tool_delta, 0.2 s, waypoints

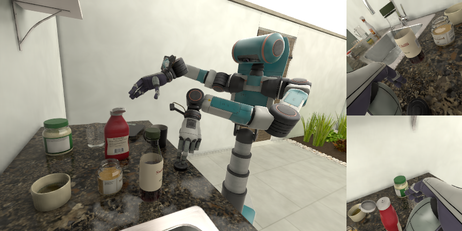R -117 105 675, -19 68 -71, -96 0 27, 93, tips 15 -10 122, 21 103 119, 4 104 123, -12 106 120, -28 102 98. L 51 293 540, -10 99 0, 9 1 100, 72, tips 15 -4 122, 23 -91 123, 6 -92 123, -8 -31 78, -18 -32 71. Camera 355, 2 26 96, 100 -7 0

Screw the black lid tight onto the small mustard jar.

R501500500t500500500i500500500m500500500r500500500l500500500 L498508503499491501499t500501500i500501500m500500500r500500499l501500500
